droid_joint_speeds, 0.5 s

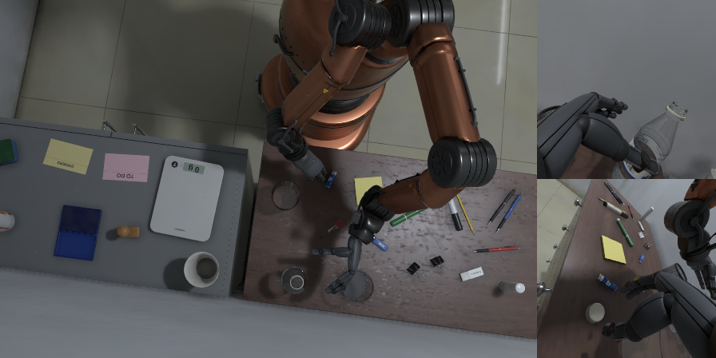R joints -71 94 -48 87 -71 -60 53, 346 255 889, 0 0 -100, -17 99 0, 50, tips 13 8 105, 20 70 106, 5 70 105, -8 34 56. L joints 59 55 9 107 146 69 -113, 495 481 978, 93 -29 -21, -30 -95 -1, 81, tips 12 11 103, 17 -86 105, 3 -90 105, -11 -90 102. Torso joints 236. Camera 577 363 2216, -9 -11 -99, -79 61 0

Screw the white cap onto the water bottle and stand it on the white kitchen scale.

[0.01, 0.03, 0.02, -0.02, 0.01, 0.01, -0.01, 0.39, 0.000, 0.000, 0.000, 0.000, 0.000, 0.000, 0.000, 0.000, 0.000, 0.000, 0.000, 0.000, -0.02, 0.02, 0.01, -0.03, 0.01, -0.01, 0.00, 0.00, 0.000, 0.000, 0.000, 0.000, 0.000, 0.000, 0.000, 0.000, 0.000, 0.000, 0.000, 0.000, 0.000]
